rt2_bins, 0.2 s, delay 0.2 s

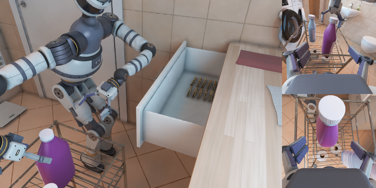R 194 -578 99, 14 56 -82, 99 -7 12, 120. L 243 -315 123, -17 -94 -28, -97 11 21, 110. Camera 742 -917 739, -32 75 -58, 92 40 0

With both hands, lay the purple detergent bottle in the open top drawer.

0 127 126 124 132 137 131 0 117 111 124 112 115 136 21
